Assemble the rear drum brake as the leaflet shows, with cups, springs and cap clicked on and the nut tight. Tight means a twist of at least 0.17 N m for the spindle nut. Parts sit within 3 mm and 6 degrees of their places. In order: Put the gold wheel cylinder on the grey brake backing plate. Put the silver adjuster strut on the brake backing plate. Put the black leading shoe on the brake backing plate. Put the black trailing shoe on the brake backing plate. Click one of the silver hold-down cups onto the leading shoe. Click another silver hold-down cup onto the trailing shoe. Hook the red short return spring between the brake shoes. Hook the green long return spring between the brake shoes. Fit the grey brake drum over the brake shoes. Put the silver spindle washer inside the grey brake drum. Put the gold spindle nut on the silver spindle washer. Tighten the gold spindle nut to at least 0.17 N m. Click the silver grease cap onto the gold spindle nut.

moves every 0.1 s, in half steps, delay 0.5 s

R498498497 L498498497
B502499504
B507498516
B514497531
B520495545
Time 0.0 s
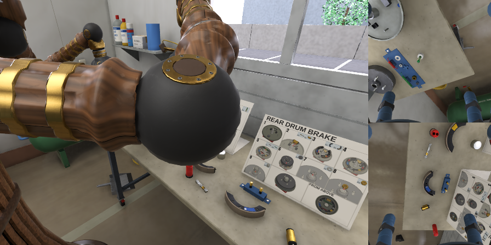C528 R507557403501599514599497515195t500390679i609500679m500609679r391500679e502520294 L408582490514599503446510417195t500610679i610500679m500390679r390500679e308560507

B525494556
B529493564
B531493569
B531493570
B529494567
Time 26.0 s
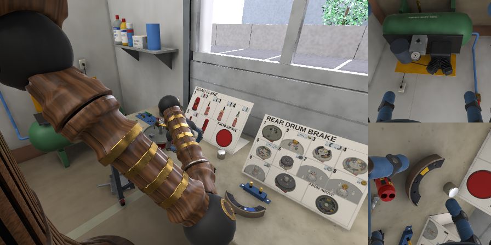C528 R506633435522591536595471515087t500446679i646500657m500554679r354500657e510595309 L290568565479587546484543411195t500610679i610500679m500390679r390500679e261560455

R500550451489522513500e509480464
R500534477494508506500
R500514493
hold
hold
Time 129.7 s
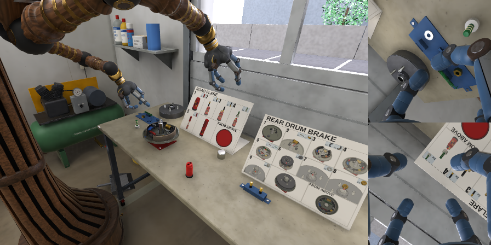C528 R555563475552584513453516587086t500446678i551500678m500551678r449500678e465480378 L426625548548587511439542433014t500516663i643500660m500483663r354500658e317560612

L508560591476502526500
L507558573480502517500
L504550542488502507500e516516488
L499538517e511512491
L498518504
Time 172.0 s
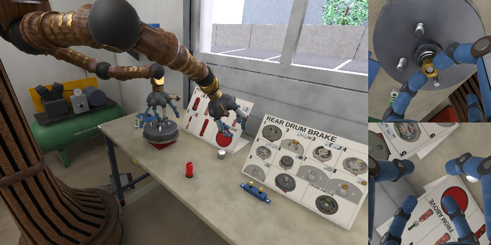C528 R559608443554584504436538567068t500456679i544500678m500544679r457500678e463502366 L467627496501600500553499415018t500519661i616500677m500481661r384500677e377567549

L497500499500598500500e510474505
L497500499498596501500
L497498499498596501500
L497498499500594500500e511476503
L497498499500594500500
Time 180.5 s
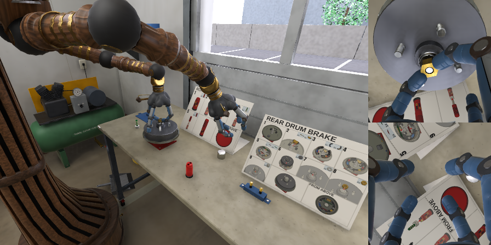C528 R559608443554584504436538567068t500456679i544500678m500544679r457500678e463502366 L467627496500600500418500557018t500519662i616500677m500481662r384500677e382552558

L496498500500592500500
L497498499500592500500
L498498501500592500500e508486493
L498498501500592500500
L496498500500592500500
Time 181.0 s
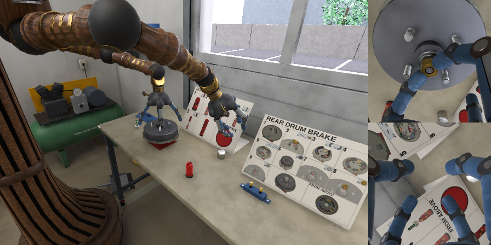C528 R559608443554584504436538567068t500456679i544500678m500544679r457500678e463502366 L467627496500600500496500600018t500519662i616500677m501481662r384500677e384545559

L496498500500592500500e506488494
L497498499500592500500
L497498499500592500500
L496498500499590498500t500494496m499510494e508490493
L496498500499576498500t500498499m500504498
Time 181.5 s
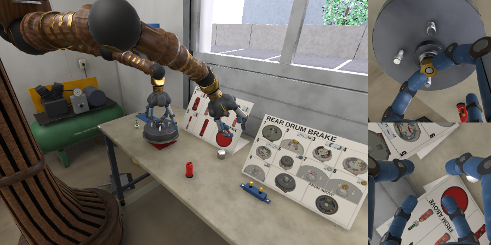C528 R559608443554584504436538567068t500456679i544500678m500544679r457500678e463502366 L467627496500600500575500566018t500519662i616500677m500481662r384500677e385541560

L497498499500558500500t500501500m500499500
L497498499500534500500
Lt500502500m501498500
Lt500502499m501498499
Lt500504499m501496499
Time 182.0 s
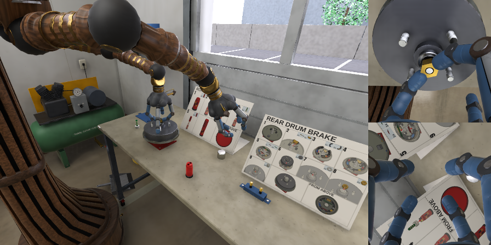C528 R560608443554584504436538567068t500456679i544500678m500544679r457500678e463502366 L467627496500600500599500485019t500519662i616500677m499481662r384500677e386538560

L497498502m500497500
L497498502500488500500i510500495r490500495
L497498499500454500500t500501501i517500491r483500491
L497498499502422499500i519500489r479500487
L497498499502408499500i516500489r481500487
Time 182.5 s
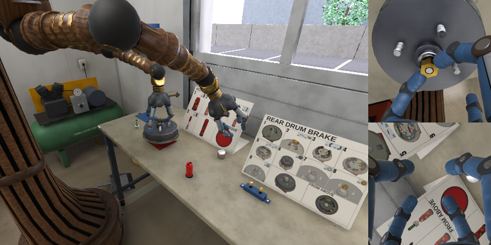C528 R559608443554584504436538567068t500456679i544500678m500544679r457500678e463502366 L467628496500600500593500464025t500522662i616500677m500478662r384500677e386538560

L496498500500408500500i512500491r487500490
L496498500500408500500i510500492r492500493
L496500500500408500500r497500497e499512491
L496500498500408500500i503500497r495500496
L497496499500408500500r495500496
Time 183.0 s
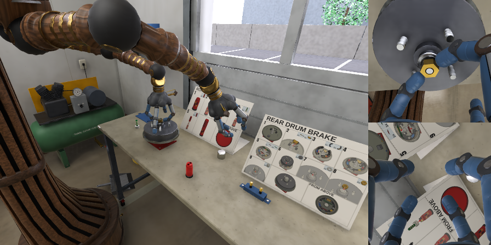C528 R559608443554584504436538567068t500456679i544500678m500544679r457500678e463502366 L467627496500600500600500506030t500525663i633500668m500475662r366500667e385541559

L497498499500408500500i501500499r496500496e499512491
L496498500500406500500i504500496r499500499
L496498500500404500500r498500498
L497498499500404500500i504500496
L497500499500404500500i504500496e501514486
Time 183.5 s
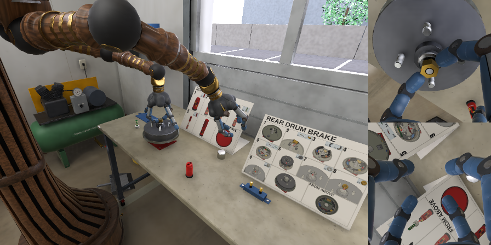C528 R559608443554584504436538567068t500456679i544500678m500544679r457500678e463502366 L467628496500600500558500582030t500525663i644500659m500475662r356500660e384545559

L497498499502404499500i503500497
L497498499502406499500
L496500500500406500500e499518487
L496498500500404500500
L497496499500404500500i503500497
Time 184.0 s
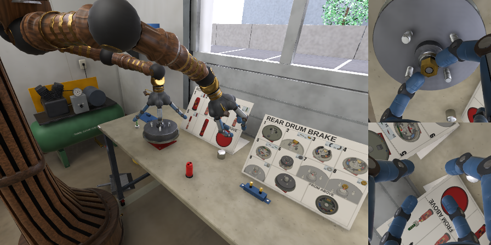C528 R559608443554584504436538567068t500456679i544500678m500544679r457500678e463502366 L467627496500600499470500595030t500525663i643500660m500475662r356500659e383550558

L497500499500404500500e498516485
L497500499500404500500
L496498500500404500500i503500497
L496498500500404500500e497520483
L497498499502404499500i503500497
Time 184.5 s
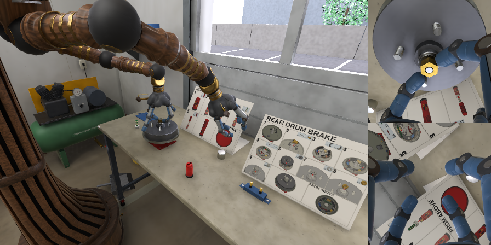C528 R560608443554584504436538567068t500456679i544500678m500544679r457500678e463502366 L467627496500600500406500533030t500525663i642500661m500475662r356500659e381556556

L497498499502404499500i503500497e497516483
L496498500499404498500i503500497
L496498500499404498500i503500497
L497500499502404499500i503500497e498516478
L497500499503414501500t500495500i508500493m500504501r498500498
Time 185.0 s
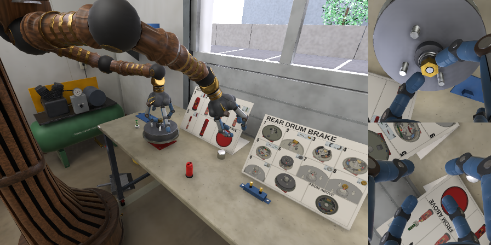C528 R559608443554584504436538567068t500456679i544500678m500544679r457500678e463502366 L467627496499600500417499444030t500525663i640500663m500475662r356500659e379561553

L497498499500432500500
L496498500499456498500t500495500m500505500
L496498500502482499500t500499500m500501499r498500498
L496498500t500497497i502500498m500506496r499500499
Lt500493495i497500502m500510493r503500503
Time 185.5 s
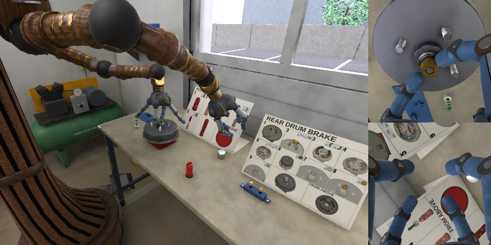C528 R559607443554584504436538567068t500456679i544500678m500544679r457500678e463502366 L467627496500600500496500400030t500525663i637500665m500475662r356500659e377567549

Lt500491494i493500505m500513491r507500506
Li493500506m500511492r509500507
L497496499i496500503m500512493r509500507
L497496499500522500500i498500501r507500505
L497496499500562500500i497500502r505500503e511478510
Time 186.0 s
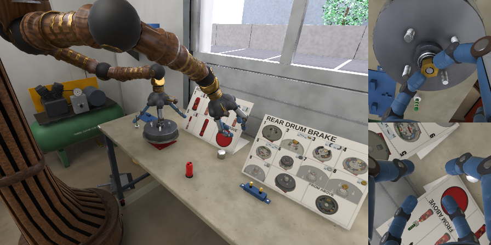C528 R559608443554584504436538567068t500456679i544500678m500544679r457500678e463502366 L467628496500600500523500403021t500520662i642500661m500480662r357500661e377569548

L497496499500588500500i496500502
L497498499498596501500i495500503r504500502
R497496499 L497498499498598501500m501512492r506500503e509472511
L496498500500596500500i495500503r507500504
L496498500500596500500r507500504e511472510
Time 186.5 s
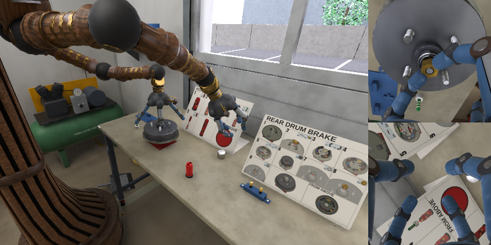C528 R559608443554584504436538567068t500456679i544500678m500544679r457500678e463502366 L467628496500600500509501400019t500519662i631500670m500481662r369500669e377567549

L497496499498596501500
L497496499498596501500
L497498499500596500500e509474504
L497498499500596500500
L497496499500596500500
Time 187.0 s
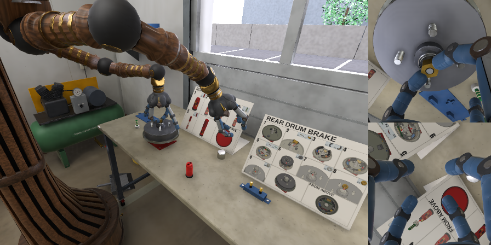C528 R560607443554584504436538567068t500456679i544500678m500544679r457500678e463502366 L467628496500600501426501433019t500519662i625500673m500481662r377500674e380561553

L498498501500596500500e510478501
L498498501500596500500
L498496501500596500500
L497496499498596501500e511476498
L497498499500596500500e514464501
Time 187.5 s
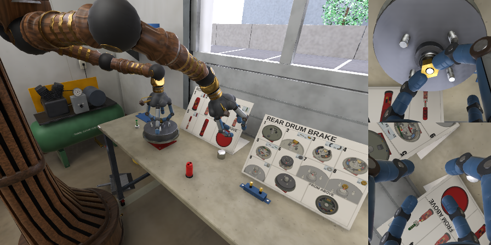C528 R560607443554584504436538567068t500456679i544500678m500544679r457500678e463502366 L467628496500600500402500519019t500519662i623500674m500481662r380500676e381555556

L497498499500596500500
L497496499500594500500e510478497
L497496499500592500500
L497496499500592500500
L497496499500592500500e509482495
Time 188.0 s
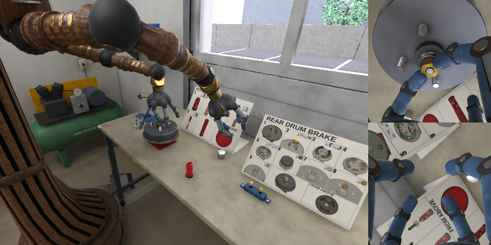C528 R560607443554584504436538567068t500456679i544500678m500544679r457500678e463502366 L467628496500600500457500590018t500519662i623500674m500481662r380500676e383548558

L497498499500592500500t500491494i498500501m499511493r501500500
L496496500500592500500
L497496502500592500500e506486494
L497498499500590500500r503500501
L497498499500590500500
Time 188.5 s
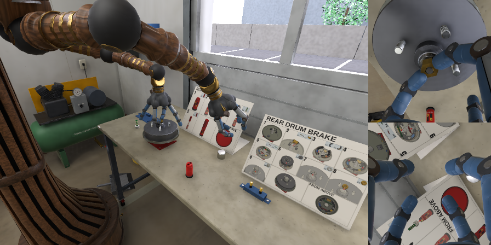C528 R560608443554584504436538567068t500456679i544500678m500544679r457500678e463502366 L467628496500600500545500590018t500519662i623500674m501481662r380500676e385543559

L497498499499592498500t500492494i499500500m500510493e505488497
L497498499499580498500t500497497m500505497r499500500
L497498499500564500500t500501500i501500500m500501500r498500499
L497498499500540500500t500501500m500499500
Lt500502500m500498500
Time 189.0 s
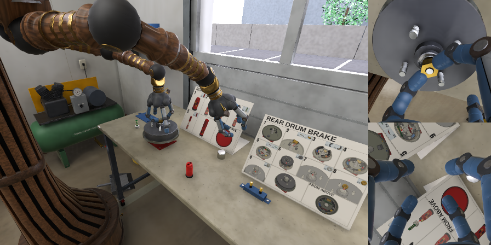C528 R560607443554584504436538567068t500456679i544500678m500544679r457500678e463501366 L467628496500600500597500522018t500519662i621500675m500481662r383500676e385540559

Lt500502500i499500500
L497498502t500504500m500497500
Lm500496500
Li502500499m500497500r498500499
Li513500492r486500493
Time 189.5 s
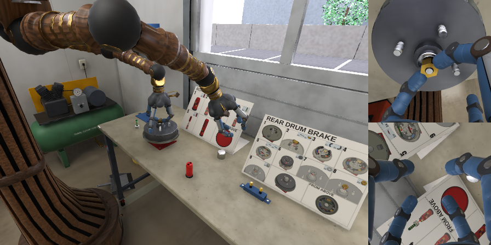C528 R560607443554584504436538567068t500456679i544500678m500544679r457500678e463502366 L467628495500600500593500464022t500520663i622500675m500479663r382500676e386538559

L496498500i516500490r480500488
Li515500490r482500489
L496498500t500501500i513500490r487500491
Li509500492r491500492
Li507500494r494500495
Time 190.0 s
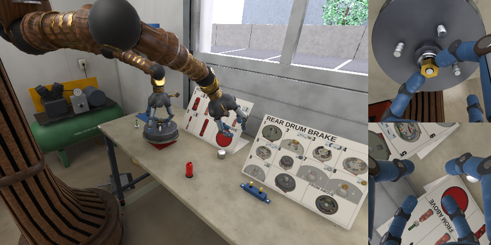C528 R560608443554584504436538567068t500456679i544500678m500544679r457500678e463502366 L467628496500600500594500465030t500525663i622500675m500475663r381500675e386538560

L497498499500490500500r495500496
L497498499500454500500
L496498500500420500500r498500498
L496498500500408500500
L496498500502408499500
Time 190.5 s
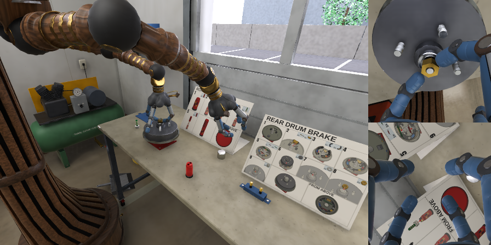C528 R560607443554584504436538567068t500456679i544500678m500544679r457500678e463502366 L467628496500600500594500465031t500525663i643500660m500475663r358500661e386539560

L497498499502408499500
L497500499500410500500e500514488
L497498499500410500500
L497498499500408500500
L496498498500408500500e500514488
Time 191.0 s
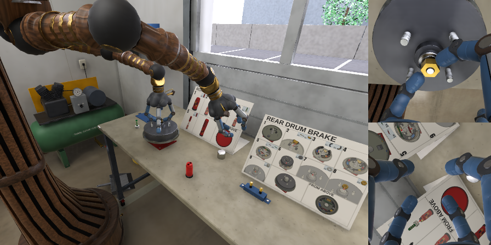C528 R560608443554584504436538567068t500456679i544500678m500544679r457500678e463502366 L467628496500600500597500524031t500525663i646500658m500475663r354500658e385543560

L496498500500406500500
L498498501500404500500
L496500500500404500500e500514488
L496498500502404499500
L497496499500404500500
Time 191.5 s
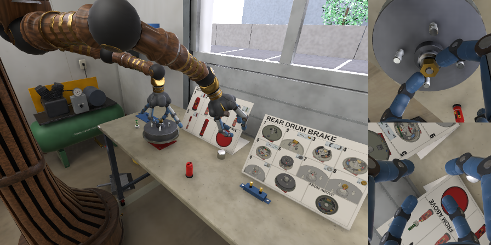C528 R560608443554584504436538567068t500456679i544500678m500544679r457500678e463502366 L467628496500600500543500590031t500525663i646500658m500475663r354500658e383547559

L497498499500404500500e500518484
L496500500500404500500
L497498499500404500500e499514487
L496500500500404500500
L498496501502406499500
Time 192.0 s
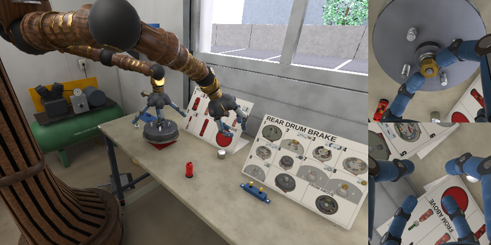C528 R560607443554584504436538567068t500456679i544500678m500544679r457500678e463502366 L467628496500600500453500588031t500525663i646500658m500475663r354500658e382552557

L496498498500406500500
L496498498500404500500e497518483
L496500500500404500500
L497498502502404499500
L497498499502404499500e498516480
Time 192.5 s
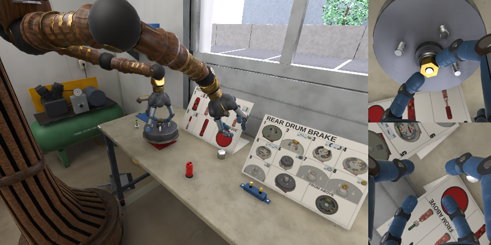C528 R560607443554584504436538567068t500456679i544500678m500544679r457500678e463502366 L467628496500600500401500514031t500525663i646500658m500475663r354500658e380558555

L497498499500404500500
L497498499499404498500
L495500499502404499500e496518481
L496498500502414499500t500495500m500505500
L496498500500432500500
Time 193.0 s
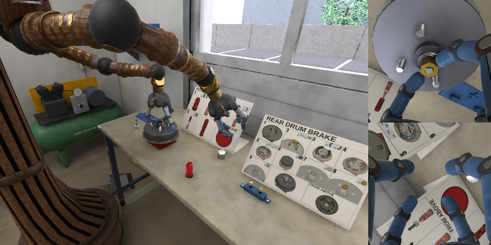C528 R560607443554584504436538567068t500456679i544500678m500544679r457500678e463502366 L467628496500600500429500429031t500525663i646500658m500475663r354500658e379564552

L497500499500456500500t500495500m500505500
L497500499t500500499m500501500
L497498499502498499500t500498498i499500501m500504497r502500502
Lt500495496i495500504m500509493r507500506
Lt500492495i492500507m500512491
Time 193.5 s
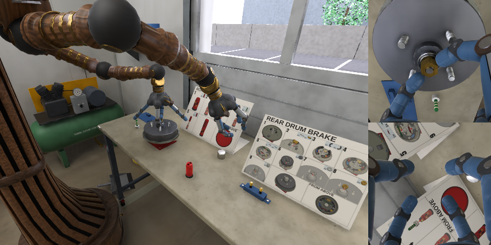C528 R560608443554584504436538567068t500456679i544500678m500544679r457500678e463502366 L467628496500600500509500400027t500523663i646500658m500477663r354500658e376570548

Li492500506r508500506
Lt500493496i492500506m500512493r508500506
L497494499i492500506r508500506
Li492500505m500512492r508500505
Lt500492495i492500505m501513491r508500505
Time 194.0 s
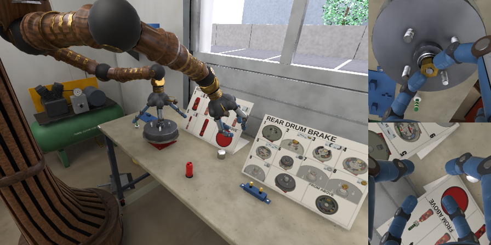C528 R560608443554584504436538567068t500456679i544500678m500544679r457500678e463502366 L467628496500600500523500403020t500520661i643500660m500480662r358500661e376570547

Li492500505r508500505
Li492500505r508500505
hold
hold
L496496500499506498500
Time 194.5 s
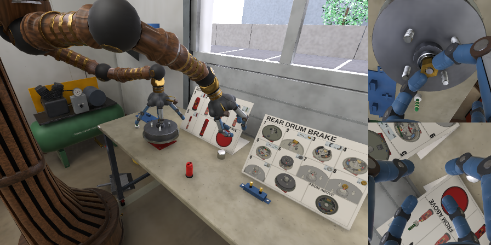C528 R560607443554584504436538567068t500456679i544500678m500544679r457500678e463502366 L467628496500600500522500403019t500519662i630500670m500481662r370500670e376570547

L496496500499540498500e510482508
L496496500500578500500
L497496499500594500500
L497496499500598500500
L497496499500598500500e513470511
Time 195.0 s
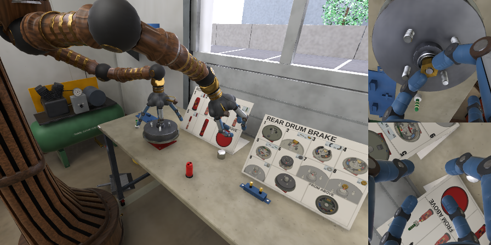C528 R560607443554584504436538567068t500456679i544500678m500544679r457500678e463502366 L467628496500600500522500402019t500519662i621500675m500481662r379500675e376571547

L496496500500596500500
L497496499500596500500
L497496499500596500500e513470506
L497496499500596500500
L496496500500596500500
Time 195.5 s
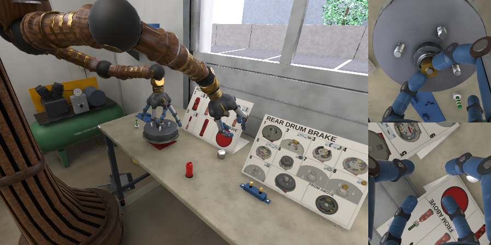C528 R560608443554584504436538567068t500456679i544500678m500544679r457500678e463502366 L467628496500600500447500415019t500519662i621500675m500481662r379500676e378564552

L497496499500596500500e514474503
L497496499500596500500
L497494499500596500500
L497494499500596500500e511476498
L496496500500596500500
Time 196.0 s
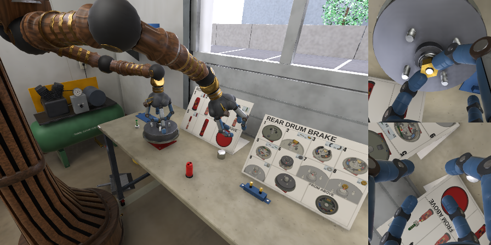C528 R560607443554584504436538567068t500456679i544500678m500544679r457500678e463501366 L467628496501600500400501492019t500519662i621500675m499481662r379500676e380558555

L496496500500596500500
L497494499500596500500e513472499
L497494499500596500500e514462501
L496496500500596500500
L496496500500594500500e510478497
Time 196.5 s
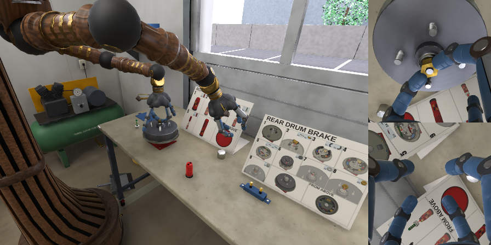C528 R560607443554584504436538567068t500456679i544500678m500544679r457500678e463501366 L467628496500600500434500575019t500519662i621500675m499481662r379500676e382552558

L496494500500592500500
L496494500500592500500
L496494500499592498500e509486495
L496494500499592498500
L496494500500592500500
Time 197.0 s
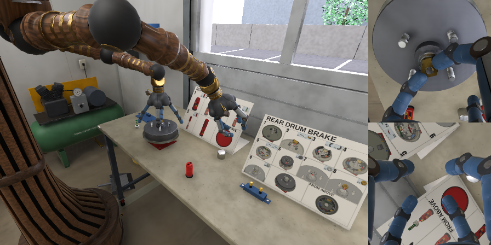C528 R560608443554584504436538567068t500456679i544500678m500544679r457500678e463502366 L467628496500600500521500598019t500519662i621500675m499481662r379500676e384545559

L496496500500592500500e509484492
L496496500500592500500
L496496500499586498500t500495497m501508495
L496496500499570498500t500499499m500501499
L497496502500550500500t500501500m500499500e506490491
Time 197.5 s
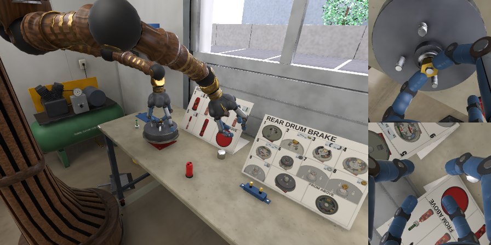C528 R560607443554584504436538567068t500456679i544500678m500544679r457500678e463501366 L467628496500600500589500545019t500519662i621500675m499481662r379500676e385542559

L497496499500524500500t500501500m500498500
L497496499t500502499m500498500
Lt500502499m500498499
Lt500504499m500497499
Lt500503500i507500496m500497500r493500496
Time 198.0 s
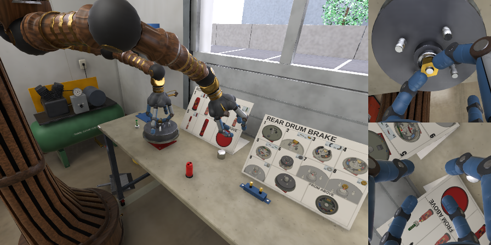C528 R560607443554584504436538567068t500456679i544500678m500544679r457500678e463502366 L467628496500600500595500470020t500520663i621500675m499480663r379500676e386539560

Li514500491r486500491
L497500502i519500487m500498501r486500491
Li516500488r487500490
Li511500491r487500490
L497498499i507500494r490500492
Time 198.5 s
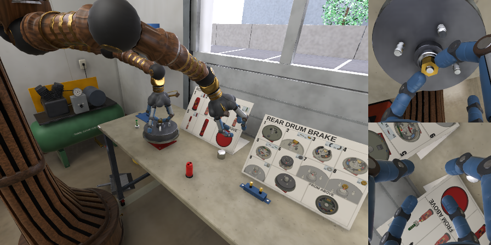C528 R560608443554584504436538567068t500456679i544500678m500544679r457500678e463502366 L467628496500600500593500464029t500525662i622500675m499477662r378500675e386538560

hold
L497498499500498500500r498500498
L496498500500468500500e499516491
L496498500502430499500r499500499
L496498500500410500500
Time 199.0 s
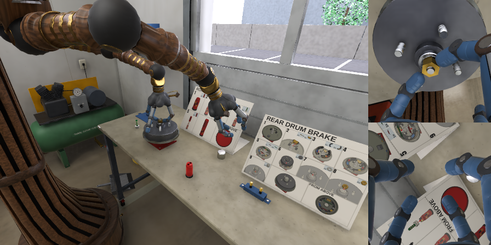C528 R560608443554584504436538567068t500456679i544500678m500544679r457500678e463502366 L467628496500600500593500464031t500525663i644500659m499475663r357500660e386538560

L497498499500408500500
L497498499500408500500
L496498498500408500500e501510490
L497498499502408499500
L497498499502408499500
